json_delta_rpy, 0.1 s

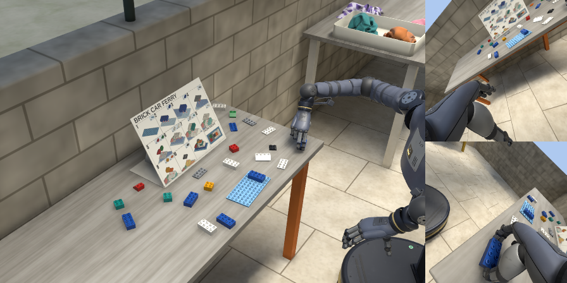R 473 -300 22, 0 -1 -100, 25 97 -1, 62, tips 15 7 125, 24 84 125, 6 84 125, -10 40 66, -21 39 60. L 360 420 164, 0 0 -100, -94 34 0, 96, tips 15 12 123, 21 -106 124, 4 -106 125, -13 -107 122, -28 -104 102. Base. Camera 736 1373 1177, 6 -82 -57, -100 -8 0

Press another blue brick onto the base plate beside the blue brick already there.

{"right": {"position": {"x": -1.0, "y": -0.1, "z": 0.9}, "grip": 0.47, "thumb": {"thumb_x": 0.0, "thumb_y": -9.2, "thumb_z": -0.1}, "index": {"index_x": 0.0, "index_y": 7.2, "index_z": 0.0}, "middle": {"middle_x": 0.0, "middle_y": 7.2, "middle_z": 0.0}}}
